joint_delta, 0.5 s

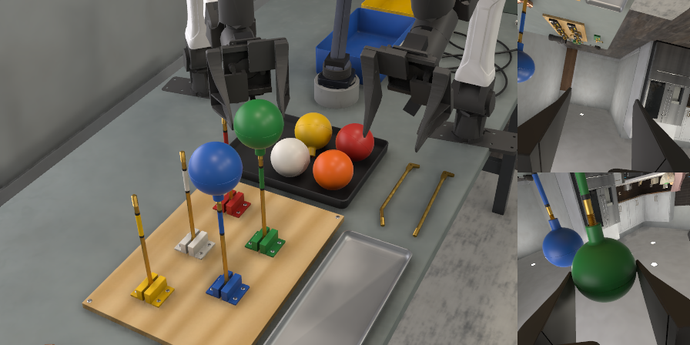R joints 38 10 109 -30 96 0, 507 25 256, 85 52 1, -52 85 0, 75. L joints 9 -6 102 18 91 1, 501 231 266, 91 -13 -40, 14 99 -1, 75. Camera 1339 392 842, -73 -32 -60, -37 93 -4

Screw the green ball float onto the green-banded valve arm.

R497589388522509499499 L500500500500500500499
